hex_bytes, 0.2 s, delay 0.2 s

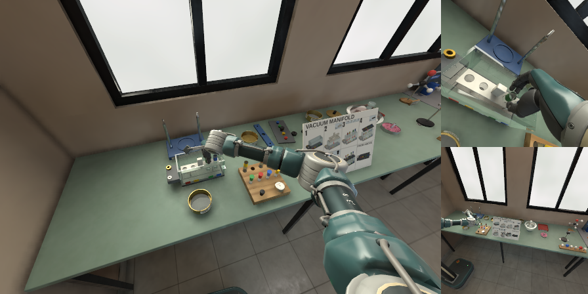R -62 595 500, -2 100 -1, -29 0 96, 26, tips 15 26 124, 24 68 126, 7 68 125, -10 40 63, -22 39 57. Base. Head -12 46. Camera 703, 0 72 69, 100 0 0

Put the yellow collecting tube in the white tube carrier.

77D7C46287707F97DEB86800800800800800800800800800800800800800800800800800800800800
